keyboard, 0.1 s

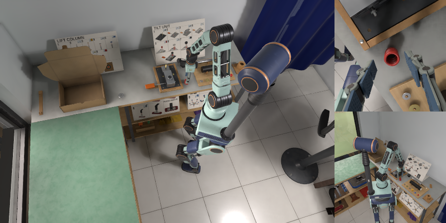R 224 1318 1003, 0 100 1, -2 -1 100, 57. Base. Camera 1392, 5 88 47, 100 -6 0

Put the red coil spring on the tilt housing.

> f9
